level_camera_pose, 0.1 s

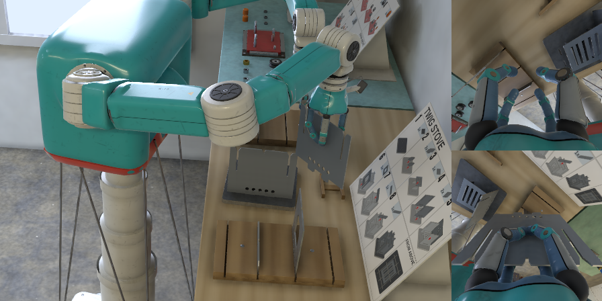R 248 763 1223, -2 100 -4, -21 -4 -98, 1, tips 0 -6 123, 7 0 123, 0 8 123, -8 0 123. L 237 843 1538, 1 100 1, 9 1 -100, 45, tips 0 29 123, 29 0 123, 0 -29 123, -29 0 123. Base. Camera 1021, 3 55 84, 100 -5 0
R562691556498600496479496402001t500500500i500500500m500500500r500500500 L559711635501600501509501400045t500500500i500500500m500500500r500500500 B500500500

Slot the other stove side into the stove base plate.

R557690568498600495496494400000t500527479i466500467m500465467r536500466 L565710646502600501532501405045t500500499i501500500m500500499r499500499
